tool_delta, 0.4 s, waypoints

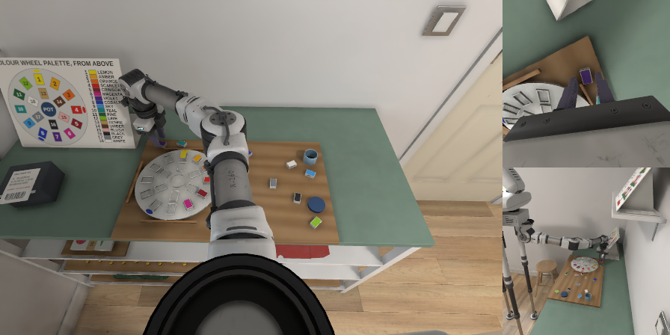R -326 619 592, -1 100 1, 21 -1 98, 33. Base. Head -7 53. Camera 669, 0 80 60, 100 0 0

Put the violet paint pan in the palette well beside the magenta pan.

R501499517500500498500
